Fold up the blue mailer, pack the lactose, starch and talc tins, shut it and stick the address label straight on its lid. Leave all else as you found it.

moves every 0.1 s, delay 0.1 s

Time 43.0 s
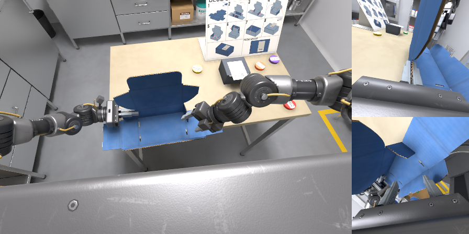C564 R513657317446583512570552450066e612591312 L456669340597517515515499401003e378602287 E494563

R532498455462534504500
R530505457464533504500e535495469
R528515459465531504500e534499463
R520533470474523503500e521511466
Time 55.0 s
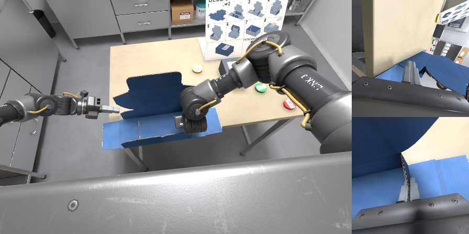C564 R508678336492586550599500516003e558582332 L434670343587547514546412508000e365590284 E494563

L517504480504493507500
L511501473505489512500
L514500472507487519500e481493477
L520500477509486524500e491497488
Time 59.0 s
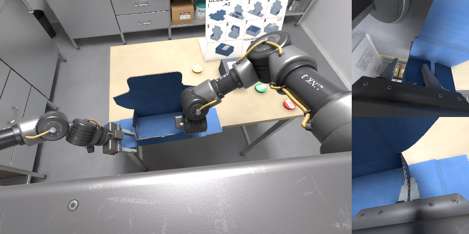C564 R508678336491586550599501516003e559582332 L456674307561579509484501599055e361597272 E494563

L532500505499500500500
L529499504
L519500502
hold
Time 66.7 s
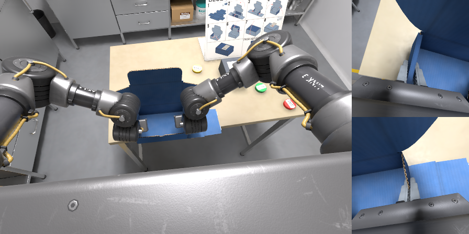C564 R508677337491586550599501516003e559582332 L455675328492587549599500516015e409585316 E494563

hold
L499500501500500500493
L499500501500500500493
hold
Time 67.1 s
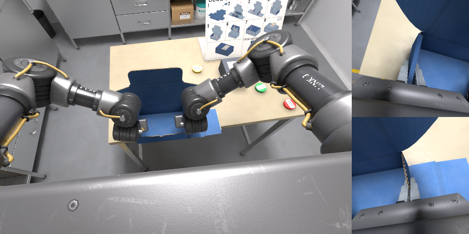C564 R508677337491586550599501516003e559582332 L454674328492587549599500515011e409585316 E494563

hold
L501501501
L501503501
L500506500
L500508500
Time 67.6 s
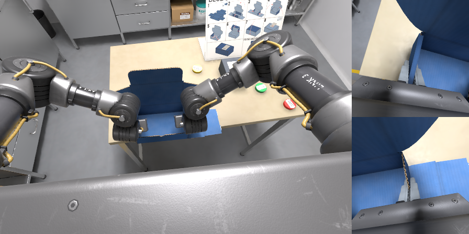C564 R508677337491586550599501516003e559582332 L454675328492587549599500515010e408585316 E494563

L501509501
L501510501
L501512501
hold
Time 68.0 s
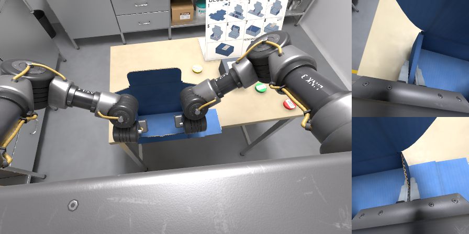C564 R508677337492586550599500516003e559582333 L455677328493587550599499515010e407586315 E494563

L500509501500498501503
L500508502501498501497
hold
L500507503502498501496
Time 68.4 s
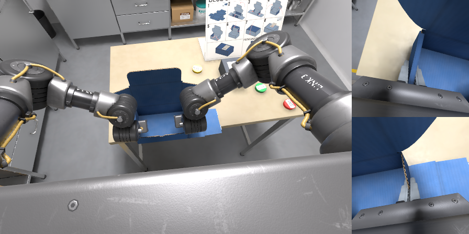C563 R508677337492586551599500516003e558582333 L455677328494587548599499515013e406586315 E494563

L500507503502498501497
hold
hold
hold
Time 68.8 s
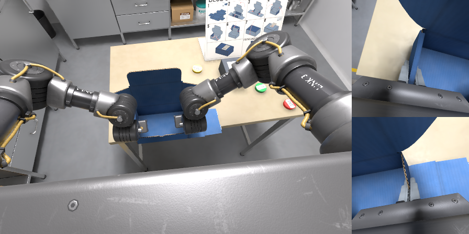C563 R508677337492586551599500516003e558582333 L455678328494588547599499515010e406586315 E494563

hold
R500501501500500500500
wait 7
R500501501500500500527 L500504503503498501495
R501498500498500501500 L500503503
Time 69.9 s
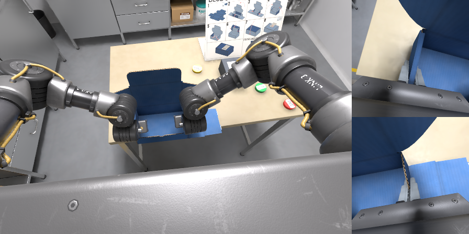C564 R508677337492586551599500515003e558582332 L454678328494588547599499515010e406586315 E494563

R502487492491499503500 L500502503
R505474485484498507500
R508466481478497512500 L500503502501500501500
R511463482475496518532 L500503501501500501500
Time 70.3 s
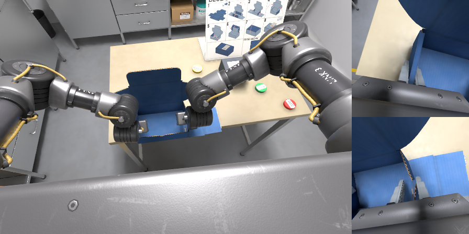C564 R509670332486592537598509516030e565577334 L455677328493587548599499516009e407587315 E494563

R520466483477499525500
R532473483482503529500
R546484481488509530500
R556493481494515529500
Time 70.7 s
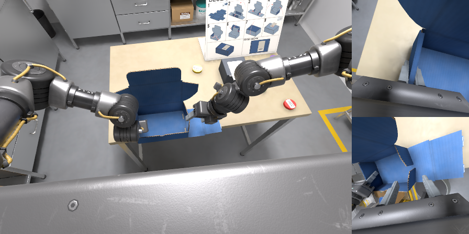C564 R519658325454588511589545508062e603570326 L455677328493587548599499516009e407586314 E494563

R559507481497518527500e586514410 L500503501
R558520483499518525500e561512418
R550535486501516520500e533517440
R543549488502514515500
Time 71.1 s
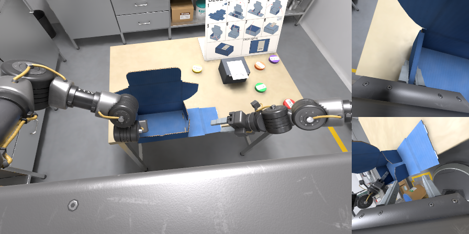C564 R541662318429567522566574487062e637576293 L454677328493587549599499516009e407586315 E494563

R536557489502513511500
R531560490502512509500
R525561492502511509500
R516557498501510508500
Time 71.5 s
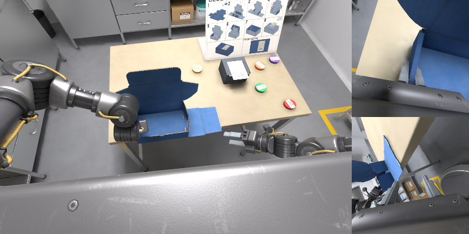C564 R555684313425555536551584478062e639589280 L455677328493587548599500516009e407586315 E494563

R494540509501507505500
R476520520
R477507517
R491503507500501499500
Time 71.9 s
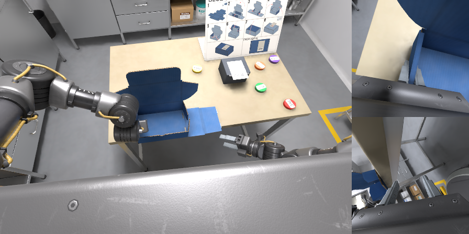C564 R551698318424549542543587476062e629605278 L454677328493587548599500516009e407586315 E494563

hold
hold
hold
R494498506500501500500e497499506
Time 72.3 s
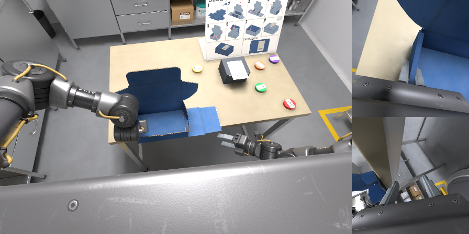C564 R550698318425550543543587476062e627606279 L454677328492587548599500516009e407586315 E494563

R489493511500502500500
R491478509
R497463504499500499500
R500454503500497497500
